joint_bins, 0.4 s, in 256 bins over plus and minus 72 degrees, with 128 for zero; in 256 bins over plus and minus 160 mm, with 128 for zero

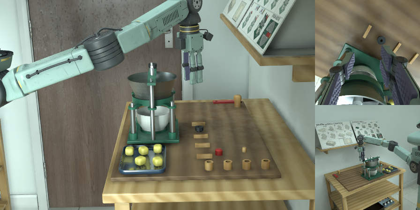R joints 14 108 -82 61 -79 104 21, 821 201 192, 3 2 -100, 48 -88 0, 44. Torso joints 619. Base. Camera 741 -1438 589, -2 96 -29, 100 1 -3

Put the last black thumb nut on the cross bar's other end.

133 119 126 132 123 124 66 94 128 128 128 128
